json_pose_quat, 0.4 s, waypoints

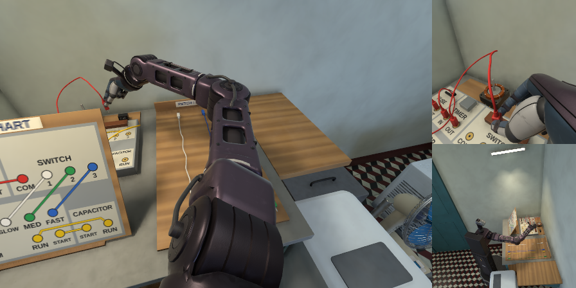R 507 -572 161, 54 44 -72, 63 -77 0, 2, tips 13 29 104, 13 48 105, 6 38 53, -9 35 47, -18 35 43. Base. Head -80 42. Camera 64 -86 485, 13 -73 -67, -98 -17 0
{"arm": {"position": [0.507, -0.572, 0.161], "rotation": [0.124, -0.874, -0.312, -0.351], "gripper": 0.002, "thumb": [0.013, 0.029, 0.104], "index": [0.013, 0.048, 0.105], "middle": [0.006, 0.038, 0.053], "ring": [-0.009, 0.035, 0.047], "little": [-0.018, 0.035, 0.043]}, "base": [0.000, 0.000, 0.000], "head": [-1.396, 0.734]}

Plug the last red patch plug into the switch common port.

{"arm": {"position": [0.563, -0.546, 0.107], "rotation": [0.127, -0.869, -0.312, -0.362], "gripper": 0.000, "thumb": [0.014, 0.042, 0.099], "index": [0.015, 0.036, 0.100], "little": [-0.018, 0.035, 0.042]}}
